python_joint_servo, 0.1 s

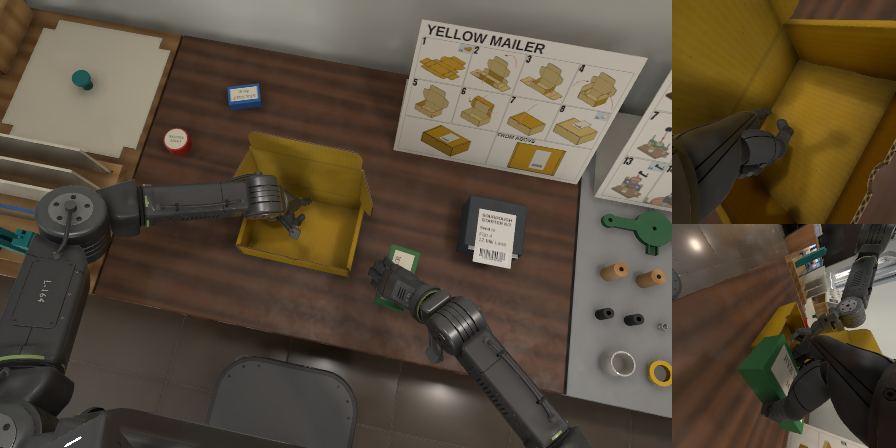R joints 11 71 -36 128 65 -39 -48, 413 -212 905, 46 -5 -88, 12 99 1, 51, tips 13 7 104, 17 70 105, 3 70 105, -11 71 102, -23 67 92. L joints 72 20 -103 82 65 -60 49, 499 34 814, -38 15 -91, -85 34 41, 0, tips 36 -67 75, 23 -121 81, 4 -30 61, -8 -28 55, -17 -29 51. Torso joints 762. Base. Camera 229 -136 1830, 28 6 -96, 20 -98 0
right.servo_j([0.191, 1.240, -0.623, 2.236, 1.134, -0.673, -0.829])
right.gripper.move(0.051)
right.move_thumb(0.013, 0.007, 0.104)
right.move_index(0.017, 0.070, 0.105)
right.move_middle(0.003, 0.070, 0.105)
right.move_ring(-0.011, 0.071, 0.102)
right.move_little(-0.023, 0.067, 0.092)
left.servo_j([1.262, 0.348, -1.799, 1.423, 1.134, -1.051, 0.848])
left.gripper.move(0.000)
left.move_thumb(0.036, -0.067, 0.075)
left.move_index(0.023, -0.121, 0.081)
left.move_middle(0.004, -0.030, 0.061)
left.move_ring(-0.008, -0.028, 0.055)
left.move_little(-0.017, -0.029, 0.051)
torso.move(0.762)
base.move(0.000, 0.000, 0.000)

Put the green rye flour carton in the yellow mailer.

right.servo_j([0.190, 1.242, -0.622, 2.238, 1.134, -0.673, -0.828])
right.gripper.move(0.036)
right.move_thumb(0.013, 0.027, 0.102)
right.move_index(0.017, 0.058, 0.104)
right.move_middle(0.004, 0.064, 0.104)
right.move_ring(-0.010, 0.069, 0.102)
right.move_little(-0.023, 0.066, 0.092)
left.servo_j([1.262, 0.349, -1.799, 1.425, 1.133, -1.051, 0.850])
left.move_index(0.023, -0.126, 0.074)
left.move_ring(-0.008, -0.028, 0.056)
left.move_little(-0.016, -0.029, 0.051)
base.move(0.004, 0.000, 0.000)
